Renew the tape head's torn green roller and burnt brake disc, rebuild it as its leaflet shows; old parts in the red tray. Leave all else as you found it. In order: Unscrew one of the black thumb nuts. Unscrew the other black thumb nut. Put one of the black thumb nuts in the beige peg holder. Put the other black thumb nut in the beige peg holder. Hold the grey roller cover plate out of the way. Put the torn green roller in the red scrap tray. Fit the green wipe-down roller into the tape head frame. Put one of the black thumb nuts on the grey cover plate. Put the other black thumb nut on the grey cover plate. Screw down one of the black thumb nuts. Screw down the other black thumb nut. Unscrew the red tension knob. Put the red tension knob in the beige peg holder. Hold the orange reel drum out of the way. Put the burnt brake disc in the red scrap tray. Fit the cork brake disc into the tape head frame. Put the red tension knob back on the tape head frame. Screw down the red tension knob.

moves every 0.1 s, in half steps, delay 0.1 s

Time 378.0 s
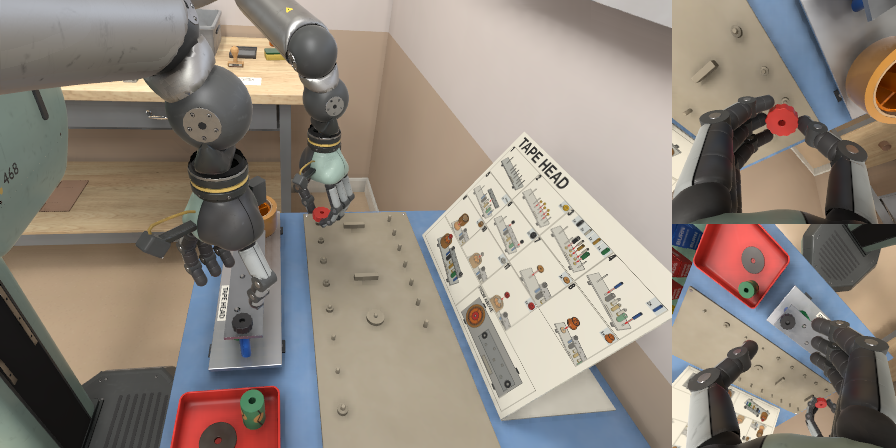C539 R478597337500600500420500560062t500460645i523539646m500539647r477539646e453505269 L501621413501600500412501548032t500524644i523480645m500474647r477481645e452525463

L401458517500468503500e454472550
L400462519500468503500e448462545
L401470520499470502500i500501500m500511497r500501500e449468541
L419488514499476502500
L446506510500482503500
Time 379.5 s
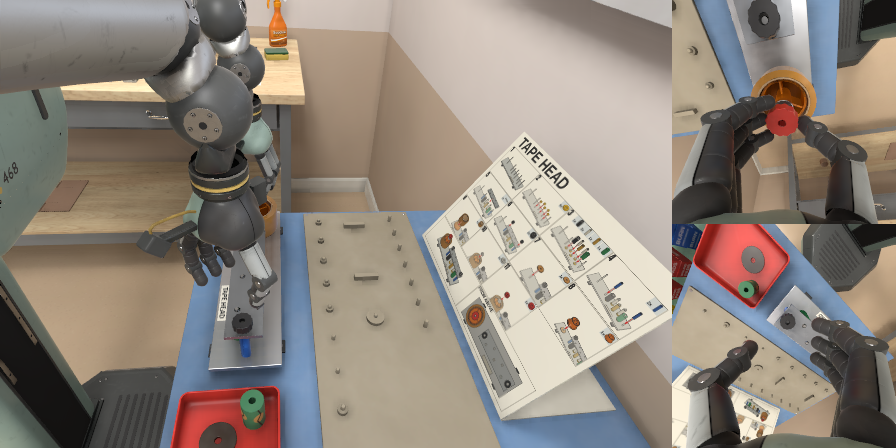C539 R478597337500600500420500560062t500460645i523539646m500539647r477539646e453505269 L467614418500600500401500512032t500524644i523481645m500474647r477482645e437517480

hold
hold
hold
L498504499
L498510499500508500500t500492499i500501500m500512497r500501500
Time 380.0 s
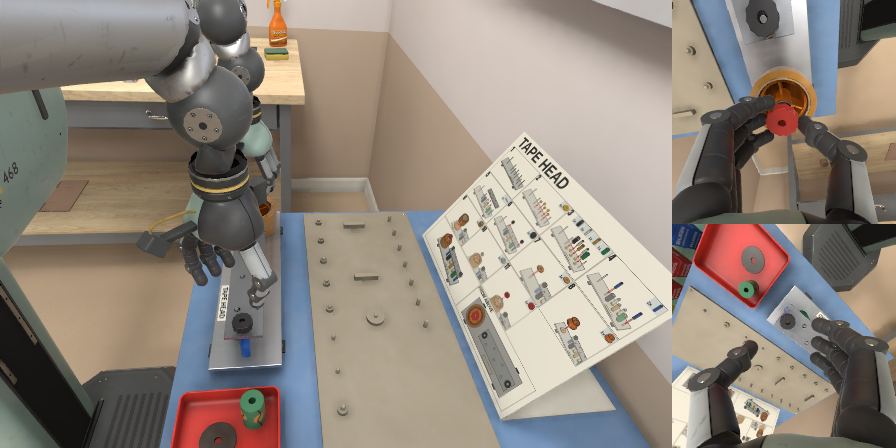C539 R478597337500600500420500560062t500460645i523539646m500539647r477539646e453505269 L467615418500600500401500513032t500524644i523481645m500474647r477482645e437518480

L497508500501550498500e502498494
L497502500501594498500e499490494
L498498499500614500500m500512497r500501500
L497500497500618500500m500510498e499490494
L497500497501620498500t500493498i500499500m500509498r500499500
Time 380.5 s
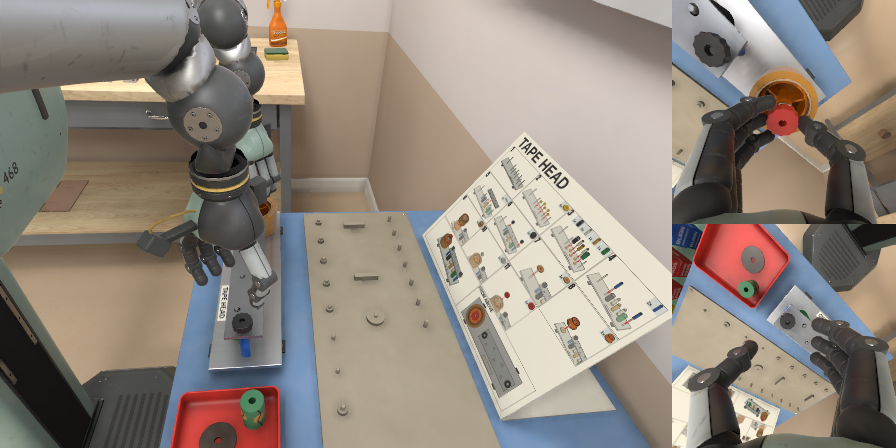C539 R478597338500600500420500560062t500460645i523539646m500539647r477539646e453505269 L467617419500600500431500572032t500524645i523482645m500475647r477483645e437517479

L497500497501620498500t500495498e499488492
L497500497500618500500t500496499i500498501m500508499r500498501
L494500498500620500500r500498501e499488492
L496500499501622498500t500493498m500509498r500499500
L496500499501620498500i500501500
